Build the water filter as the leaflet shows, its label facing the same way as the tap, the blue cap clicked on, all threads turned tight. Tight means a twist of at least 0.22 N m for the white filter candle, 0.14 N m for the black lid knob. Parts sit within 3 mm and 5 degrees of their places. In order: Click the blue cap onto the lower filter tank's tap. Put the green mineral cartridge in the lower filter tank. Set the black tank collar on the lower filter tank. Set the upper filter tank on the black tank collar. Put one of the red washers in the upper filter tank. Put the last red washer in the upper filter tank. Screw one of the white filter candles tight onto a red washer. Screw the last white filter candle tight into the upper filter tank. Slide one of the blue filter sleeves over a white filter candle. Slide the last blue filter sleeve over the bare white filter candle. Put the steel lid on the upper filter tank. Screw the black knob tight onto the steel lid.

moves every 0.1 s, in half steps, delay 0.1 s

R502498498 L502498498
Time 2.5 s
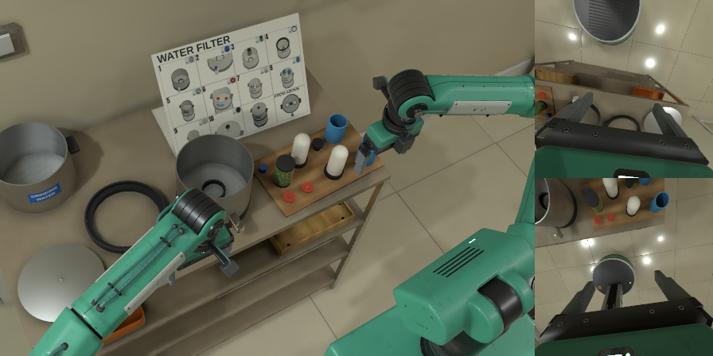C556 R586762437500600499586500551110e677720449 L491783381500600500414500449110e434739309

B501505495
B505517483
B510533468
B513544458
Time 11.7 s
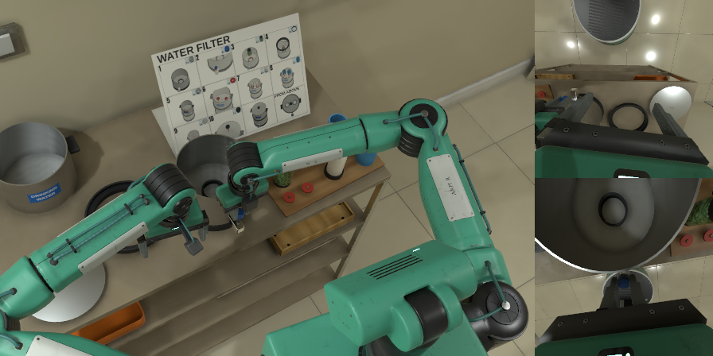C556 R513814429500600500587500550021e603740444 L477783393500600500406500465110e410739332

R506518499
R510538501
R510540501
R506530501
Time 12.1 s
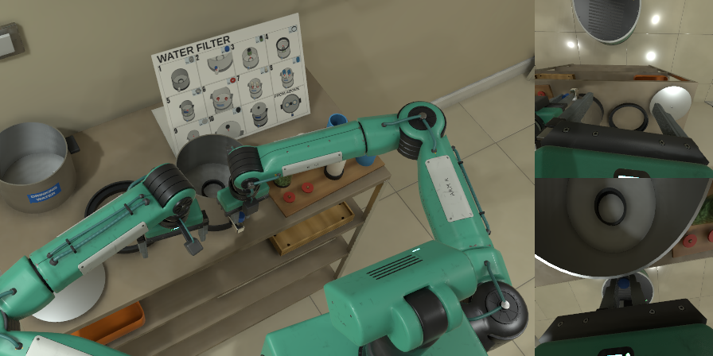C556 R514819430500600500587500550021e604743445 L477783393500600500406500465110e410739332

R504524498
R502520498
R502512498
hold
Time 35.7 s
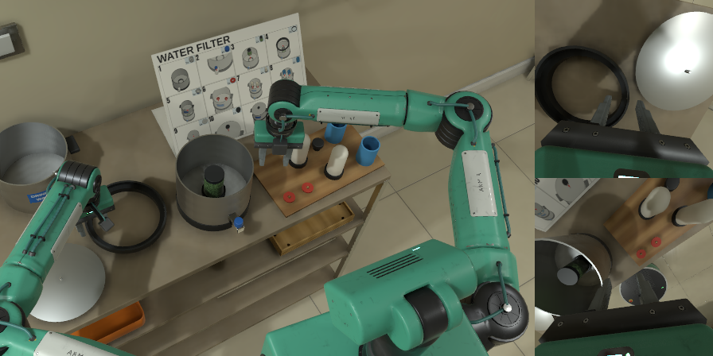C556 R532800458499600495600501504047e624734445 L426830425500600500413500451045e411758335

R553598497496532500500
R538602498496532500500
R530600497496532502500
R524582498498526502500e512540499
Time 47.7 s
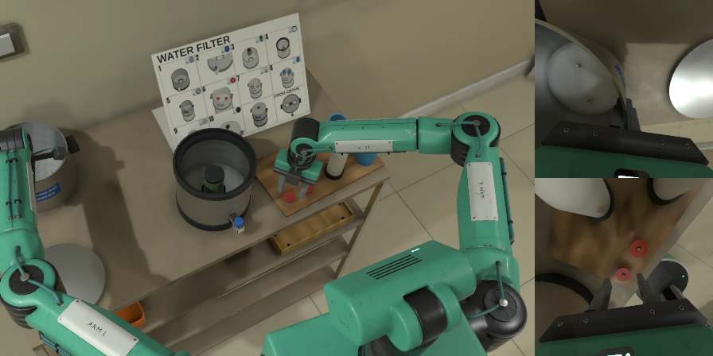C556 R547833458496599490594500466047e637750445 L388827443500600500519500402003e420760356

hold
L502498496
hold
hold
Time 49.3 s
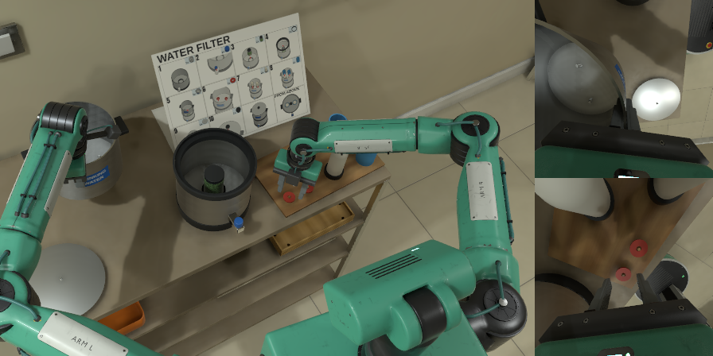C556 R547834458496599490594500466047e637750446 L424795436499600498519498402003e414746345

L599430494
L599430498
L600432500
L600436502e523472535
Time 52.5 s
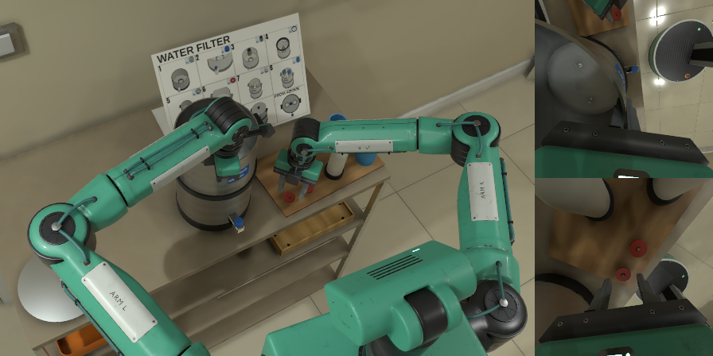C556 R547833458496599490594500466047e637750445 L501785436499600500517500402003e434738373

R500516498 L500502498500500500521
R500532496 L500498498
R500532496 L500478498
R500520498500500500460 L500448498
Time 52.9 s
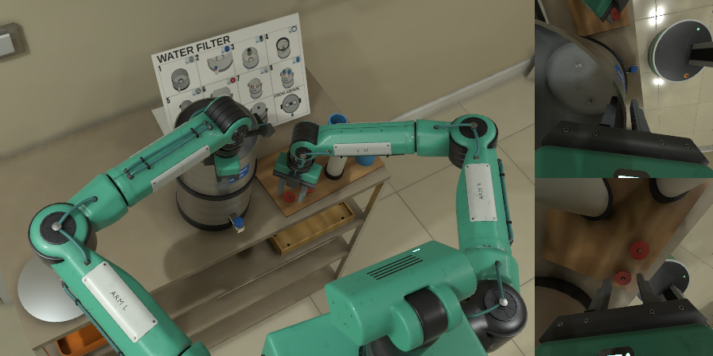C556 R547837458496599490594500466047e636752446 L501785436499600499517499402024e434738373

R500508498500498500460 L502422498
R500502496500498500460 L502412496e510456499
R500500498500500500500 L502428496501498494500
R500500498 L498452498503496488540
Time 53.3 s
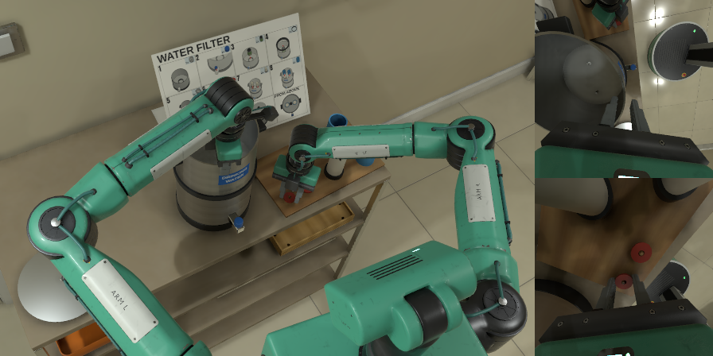C556 R547840458496599490594500466031e636754446 L501769436500600500517500402024e436731373

L486468499504494478540
L476472498505490468540
L462480496508488463523
L454486497510488463500
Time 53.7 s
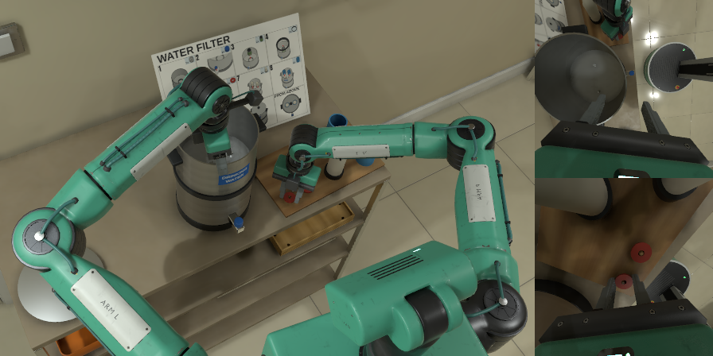C556 R547840458496599490594500466031e636754446 L498762436518598504523500403072e431732367

L446492496510488463500
L440494496512488465500
L432498495512488465500e453542429
L428502497512488465500
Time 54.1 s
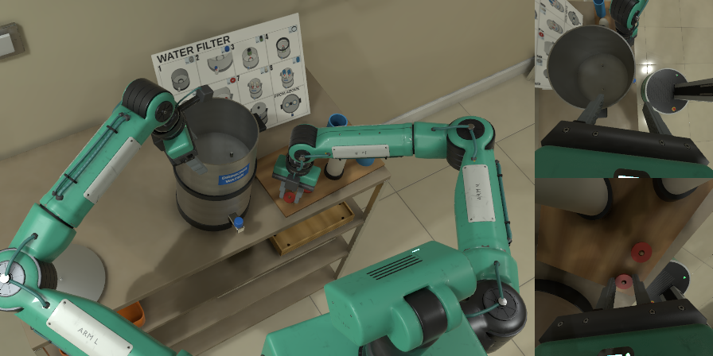C556 R547840458496599490594500466031e636754446 L486761435542590515532501405072e419741354

L426502498514488463500
L426504496514488465500
L426504496514488465500
L426502496516488465500
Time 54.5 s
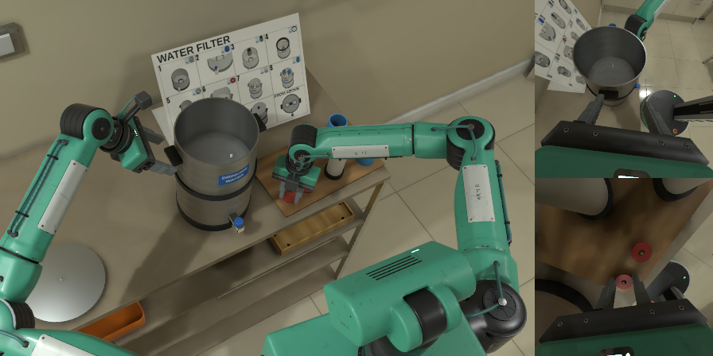C556 R547840458496599490594500466031e636754446 L469762434561574528541501409072e411750338

L426502498518488466500
L430502499517490468500
L444500498513492475500
L462498498510494483500e496512476
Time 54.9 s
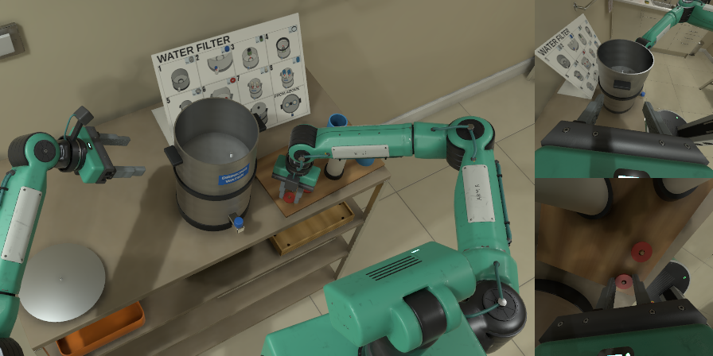C556 R547840458496599490594500466031e636754446 L455763434573555540547501412072e407759324

L482498500505496490500
hold
hold
L504498498
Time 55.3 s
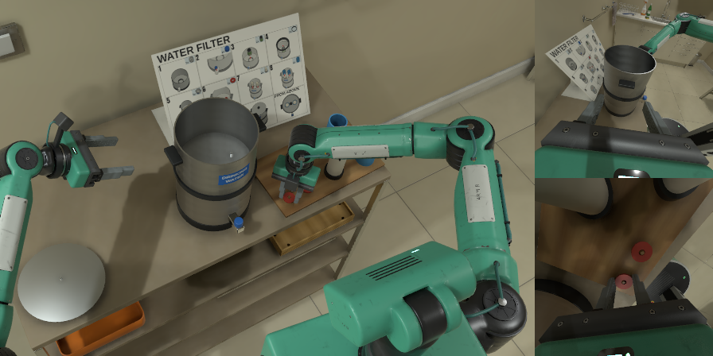C556 R546840458496599490594500466031e635754446 L449763434576547544550500413072e407761320

hold
hold
L504498498
L506498499
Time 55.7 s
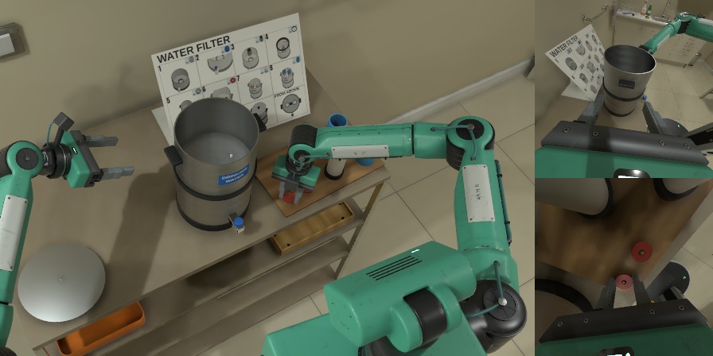C556 R546840458496599490594500466031e635754446 L449763434576547544550500413072e407761320

hold
hold
hold
R502478498
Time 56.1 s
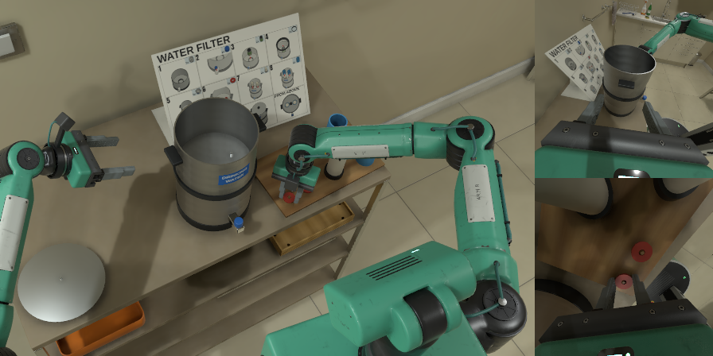C556 R546840458496599490594500466031e635754446 L450763434576547544550500413072e407761320

R502452498500502500500
R502420498500504500500
R500400498500504500500
R498388498500506500500e506446497
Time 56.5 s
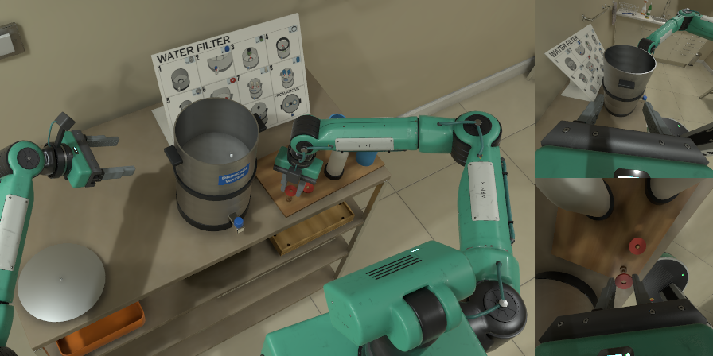C556 R547831458496599490594500465031e637749445 L450763434576547544550500413072e407761320

R494388497500508500500e498440496
R492386499500508500500
R490386497500508500500
R484388496500508500500
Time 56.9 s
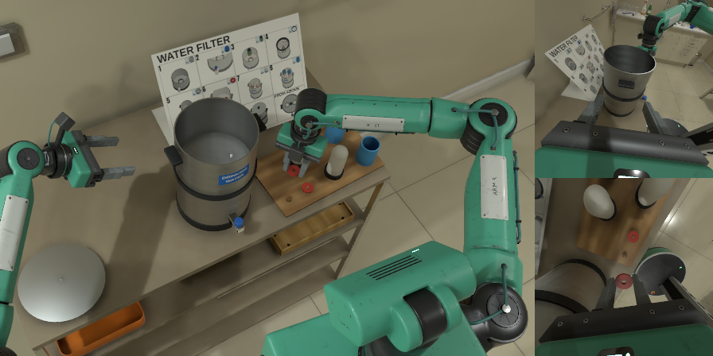C556 R545804458496599491591500459031e638737444 L450763434576547544550500413072e407761320

R480388496500510500500
R472390495500512500500
R464394496500514502500e463448492
R452402495500516502500
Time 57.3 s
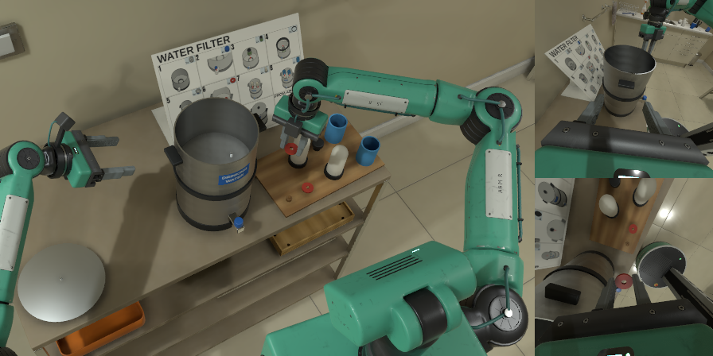C556 R539781457495599491588500452031e635727443 L450763434576547544550500413072e407761320

R440408494500520500500
R426420492500522500500
R412432491500524500500
R403450490500524500500
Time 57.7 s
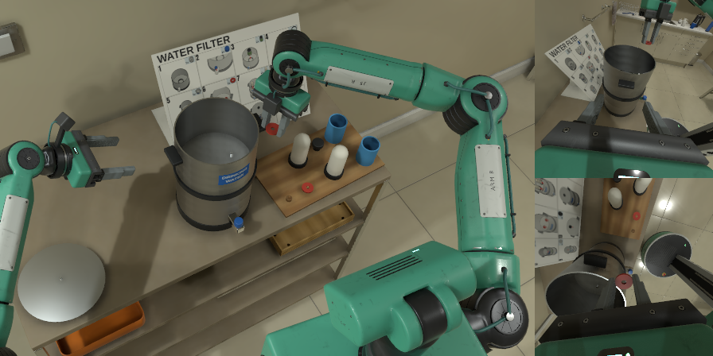C556 R525763456494599492580500440031e623717441 L450763434576547544550500413072e407761320

R397468489500526502500e391482481
R394486491500526502500e390488475
R396502493502528502500e390502475
R412528493502530502500
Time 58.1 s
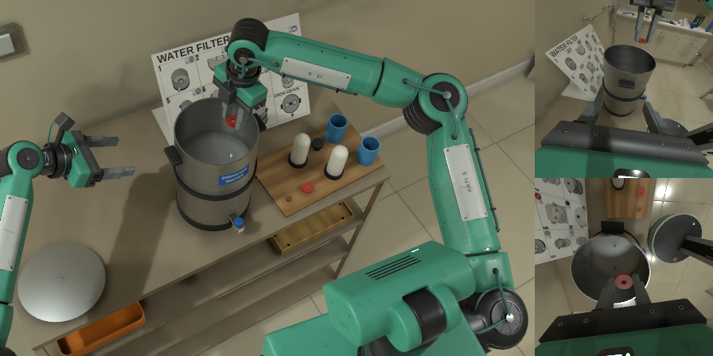C556 R502757454493599492567499426031e600712436 L450763434576547544550500413072e407761320

R434554495502530500500
R466576498502524500500
R490590499500514502500
R504600500500506502500
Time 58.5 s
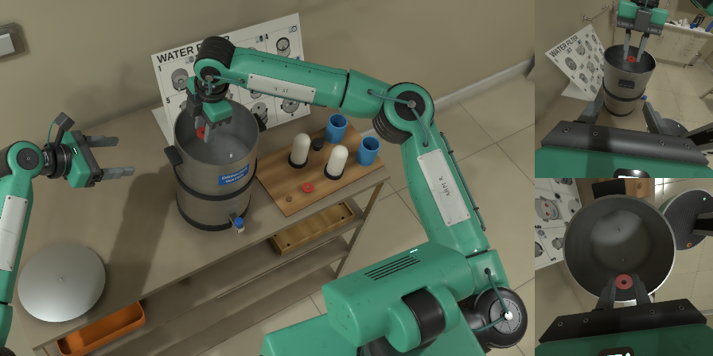C556 R490767453492600495552500415031e586717434 L450763434576547544550500413072e407761320

R504602500
R502586498
R502560498 L500498498
R504530496
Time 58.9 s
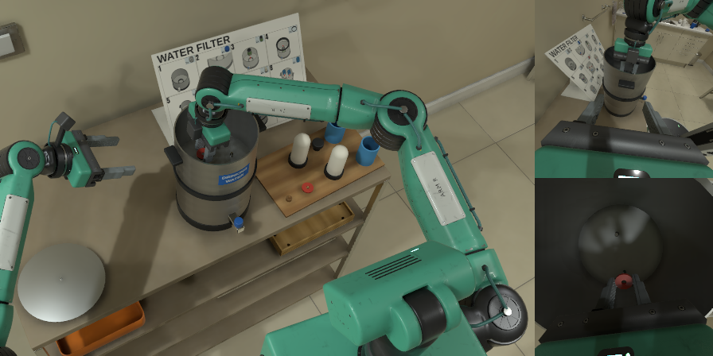C556 R490790453491599494550500413031e587727437 L450763434576547544550500413072e407761320

R504508498
hold
hold
R494512495
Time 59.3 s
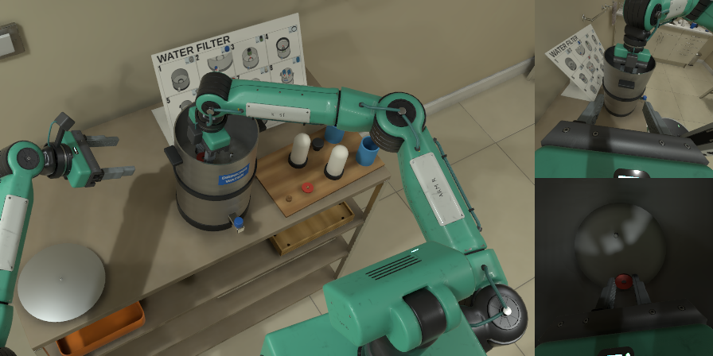C556 R490792453491599495550500413031e587729438 L450763434576547544550500413072e407760320

R489526491
R489528491
R494520495
R500516498
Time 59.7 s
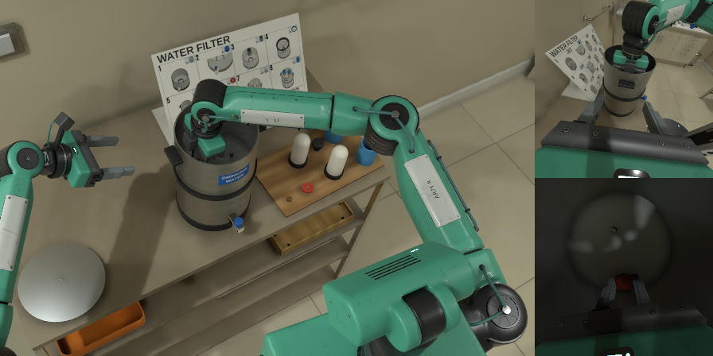C556 R488797452491599495550500413031e585731437 L450763434576547544550500413072e407761320

R502514498
R504508498
hold
hold
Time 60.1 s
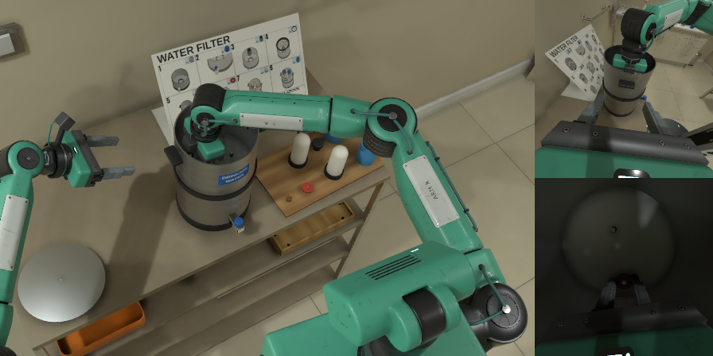C556 R487800452491599495550500413031e584733438 L450763434576547544550500413072e407761320

hold
R502504498
R502510498500500500510
R502510498
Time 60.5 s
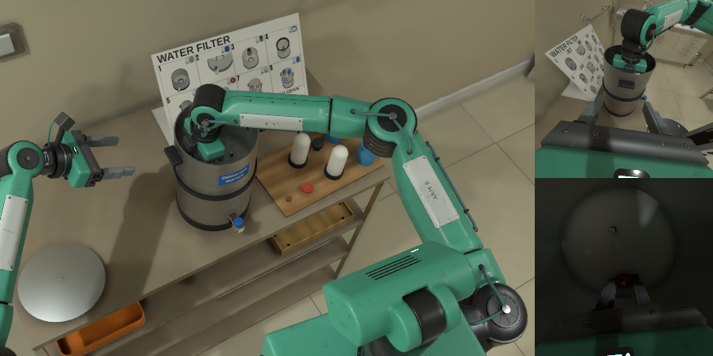C556 R487800452491599495550500413031e584733438 L450763434576547544550500413072e407761320

hold
hold
R504494498
R504474498e494486495
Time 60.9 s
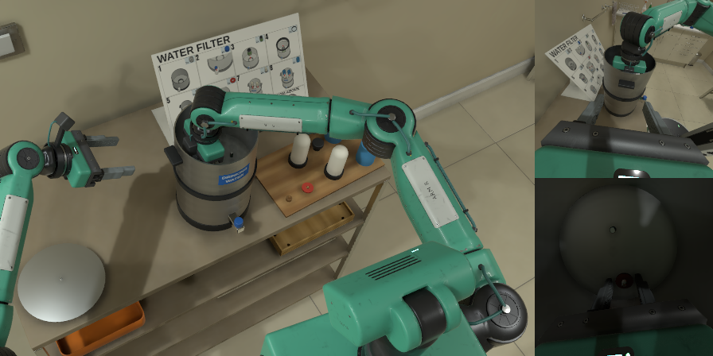C556 R487802452491599494550500413041e584734438 L450763434576547544550500413072e407761320

R502446498e495470491
R502414498
R502392498
R504384498
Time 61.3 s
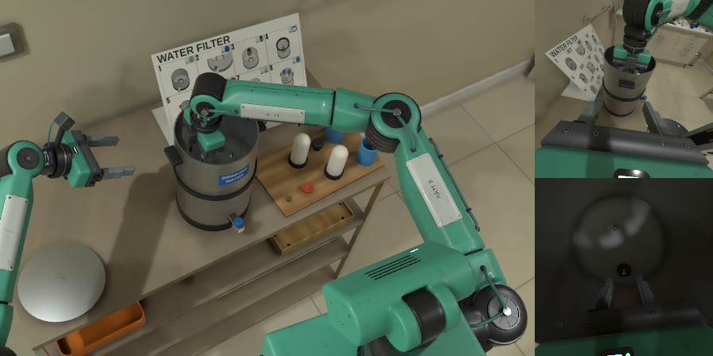C556 R487789452491599495550500413041e584728436 L450763434576547544550500413072e407761320

R506386497
R516396500502500498500
R534414503502500496505
R567436511503500494500
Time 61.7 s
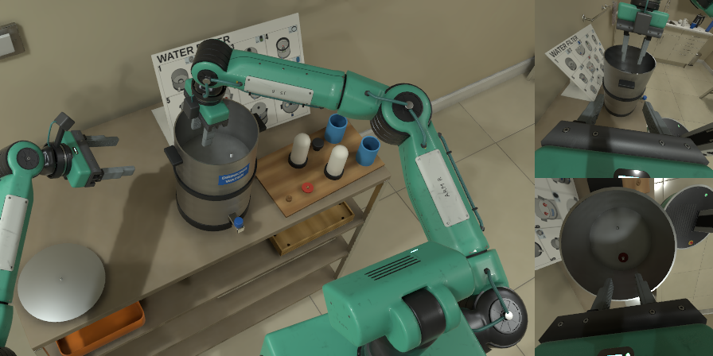C556 R488768452491600495550500413041e585717433 L450763434576547544550500413072e407761320

R597456516503500494500
R615480518503500494500e593478518
R617498518e599488518
R613520516500500496500
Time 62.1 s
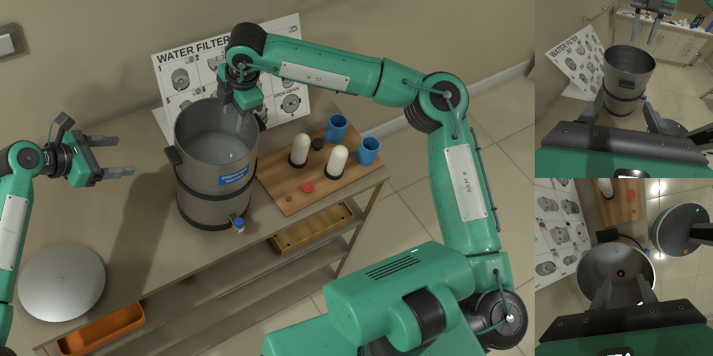C556 R509759456496600498550500413046e600710436 L450763434576547544550500413072e407761320

R607538515502500496500
R599556512
R591568511500500498500
R582580508500500498500
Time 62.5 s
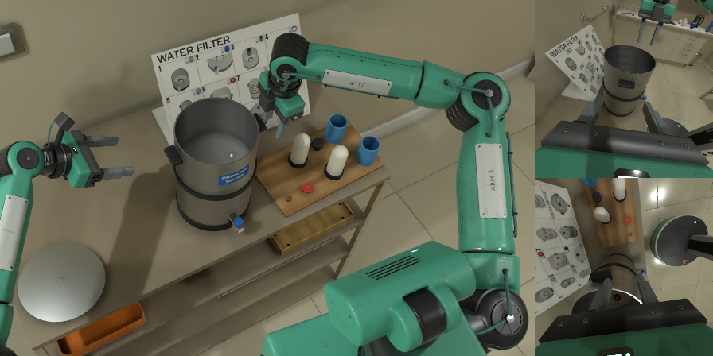C556 R531768460497600499550501413046e622712439 L450763434576547544550500413072e407761320

R572590505e557538508
R564596507500500498500e548540507
R556598506e539544508
R548602507500500498500
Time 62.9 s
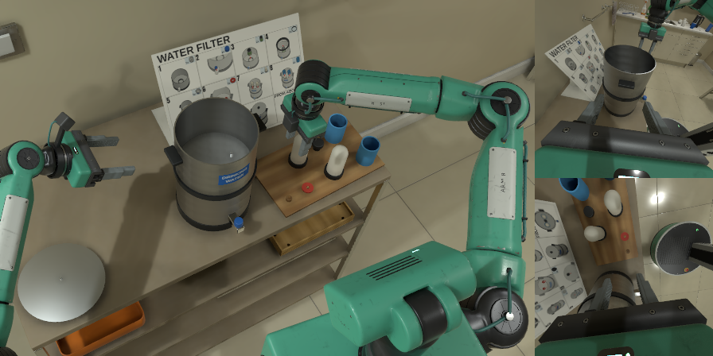C556 R544785461498600499550500414046e636720441 L450763434576547544550500413072e407761320

R544608507
R538608506502500496500
R533608507505500494500
R529608507505500492500e491544509
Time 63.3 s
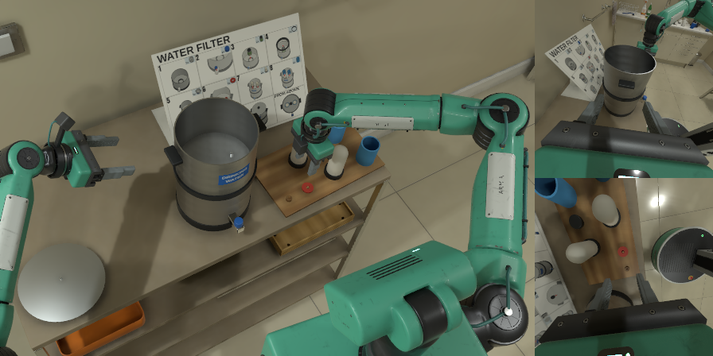C556 R554811463501600500550500413046e642731443 L450763434576547544550500413072e407761320

R527604507505500490500e485540509
R523584506507500491500e481536508
R517560506507500491500e481522506
R510532503e483512504
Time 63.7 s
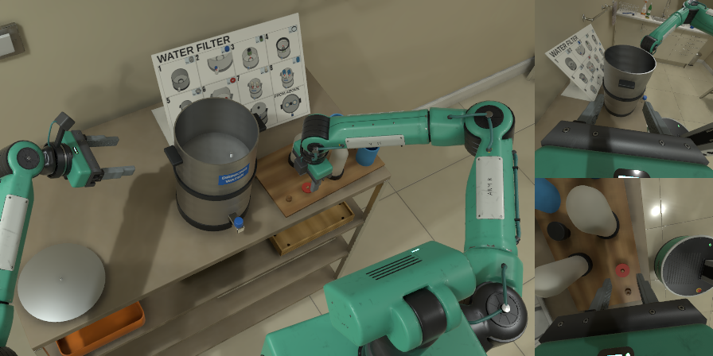C556 R559831465507600504550500414046e640739444 L450763434576547544550500413072e407761320

Re494506501
hold
R502496498
R502500498 Le502494504
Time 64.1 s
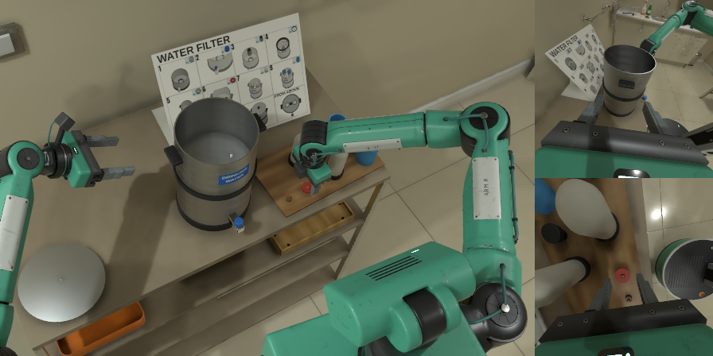C556 R559834465509599505550500414046e639741445 L450763434576547544550500413072e407761320

R504516500
R504530502
R504532502
R502520502
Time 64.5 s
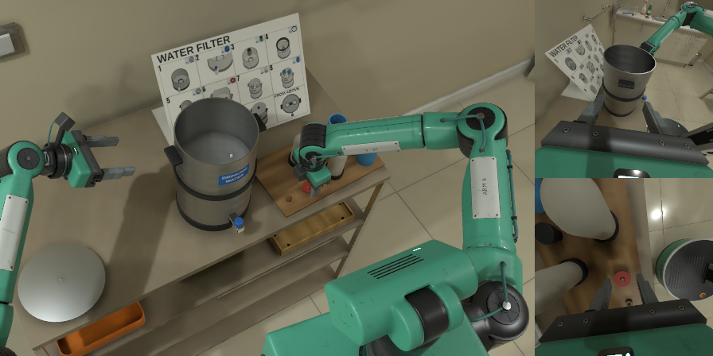C556 R559838466509599505550500414046e638742445 L450763434576547544550500413072e407760320

R502510498
R502502498
hold
R502498498500500500460
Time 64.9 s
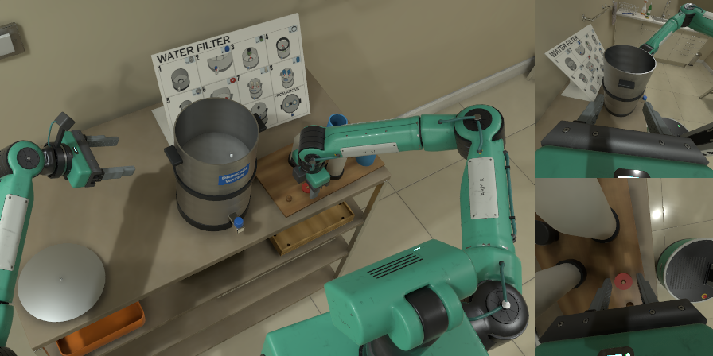C556 R559840466509599505550500414046e637744445 L450763434576547544550500413072e407760320

R502498498500500500460
R502498498500500500460
R502498498500500500490
R502498498500500500490
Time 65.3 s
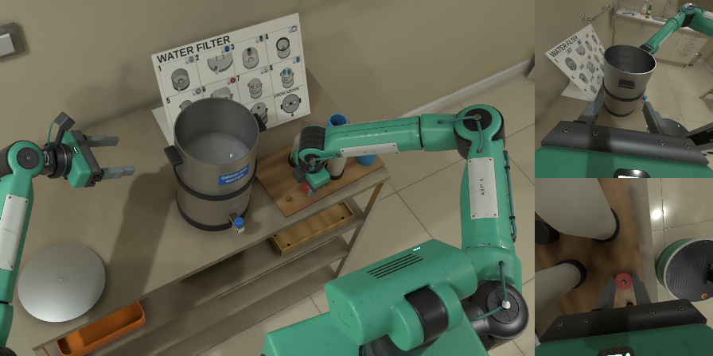C556 R559840466509599505550500414031e637744445 L450763434576547544550500413072e407760320

R502498498500500500490
hold
hold
hold
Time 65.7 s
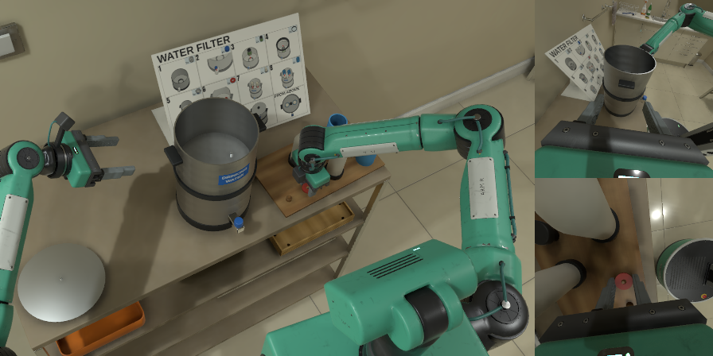C556 R559840466509599505550500414031e637744445 L450763434576547544550500413072e407760320

hold
R502478500
R502454500
R500426498
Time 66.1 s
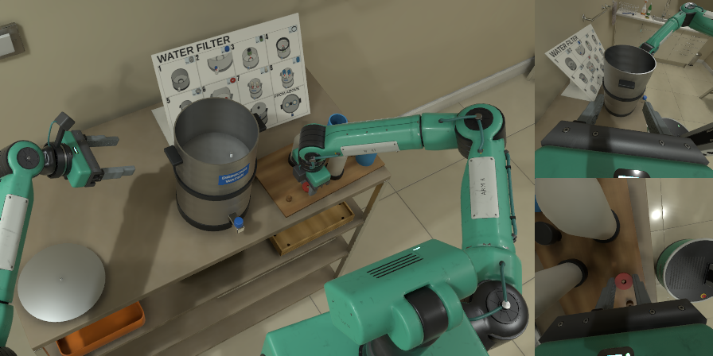C556 R559837466509599505550500414031e637743445 L450763434576547544550500413072e407760320

R498406498
R494394497e503446492
R490392497
R484392496
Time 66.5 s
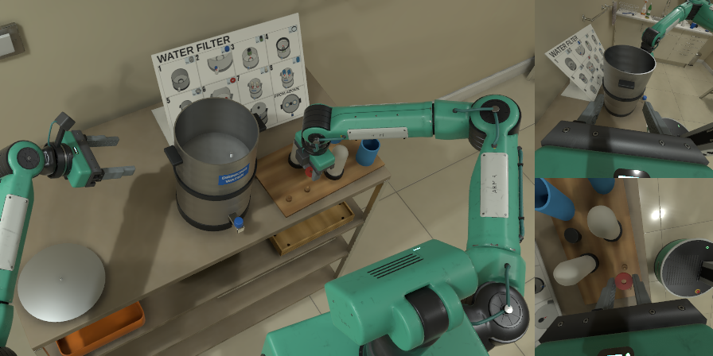C556 R558817466509599505550500414031e640733444 L450763434576547544550500413072e407760320

R478394496
R472396497
R464396496e467454493
R456400495e457452491
